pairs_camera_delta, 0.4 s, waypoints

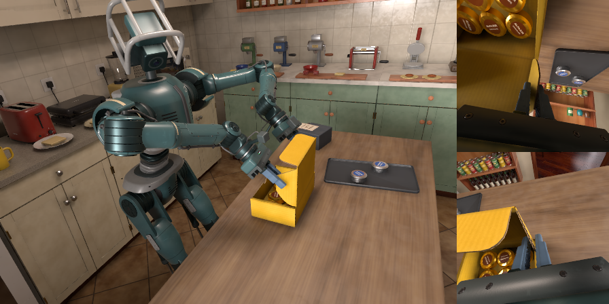R 154 87 862, 75 66 3, -37 46 -81, 11. L 269 -11 1042, 65 75 -12, 60 -41 69, 11. Base. Camera 1512, -10 -89 -45

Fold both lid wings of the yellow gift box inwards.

R: position x=+2 y=-3 z=+6 rotation rx=+0.4 ry=+8.6 rz=+4.6 grip=-1 | L: position x=-4 y=+2 z=-4 rotation rx=-0.8 ry=-8.7 rz=-4.6 grip=-1 | base forward=+0 left=+0 turn_left=+0.0
